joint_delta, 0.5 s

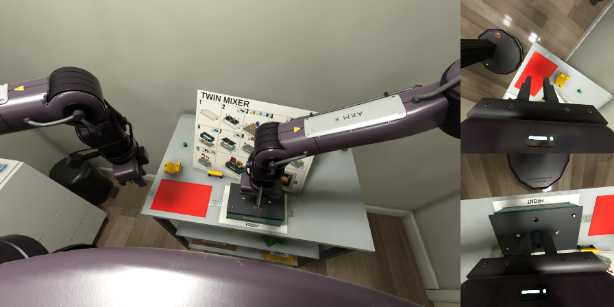R joints 100 12 -124 110 -57 -2 3, 371 -33 90, 1 0 -100, -1 100 0, 22. L joints 118 76 -123 132 -81 0 82, 340 298 191, 0 0 -100, 89 46 0, 24. Torso joints 838. Base. Head 9 56. Camera 126 13 688, 56 9 -83, 16 -99 0

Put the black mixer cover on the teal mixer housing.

R498500499498501498499478 B500500500 E499500
